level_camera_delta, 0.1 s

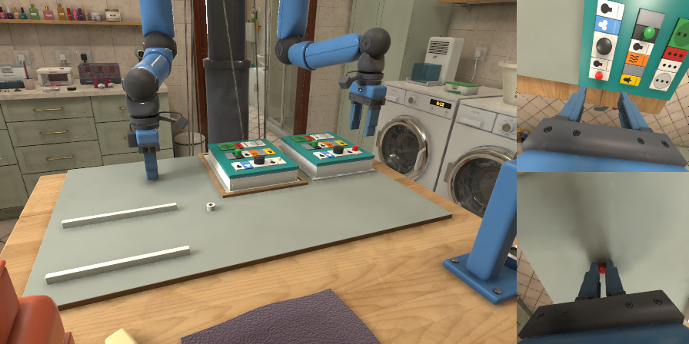R -268 357 768, 0 100 0, 35 0 -94, 15. L 297 262 888, 0 100 -1, -35 1 94, 58. Base. Camera 386, 1 41 91, 100 -2 0

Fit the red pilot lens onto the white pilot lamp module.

R504476500500500500492 B500500500
